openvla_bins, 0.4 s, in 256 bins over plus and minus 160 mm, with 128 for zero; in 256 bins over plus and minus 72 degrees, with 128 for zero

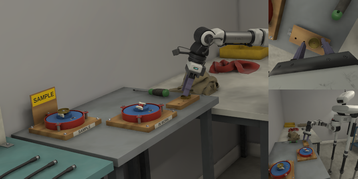R 201 4 1760, -29 92 26, 3 -26 96, 54. Base. Camera 526, -9 -96 -26

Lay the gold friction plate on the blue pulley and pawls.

129 138 131 128 128 128 108 128 128 128
